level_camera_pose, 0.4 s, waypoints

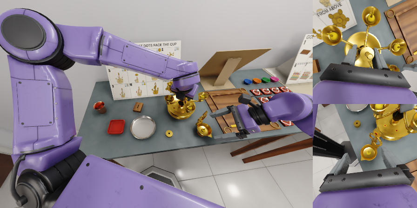R 246 394 195, -64 77 10, 15 0 99, 94. L 134 377 347, 24 88 41, 87 0 -50, 46. Base. Head 18 52. Camera 496, 0 79 62, 100 0 0
R562599299436577510515500599094 L534594337524588541587500450046 B500500500 E500500

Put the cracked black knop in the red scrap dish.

R561599299 L534593337524588541587500450000 E501499
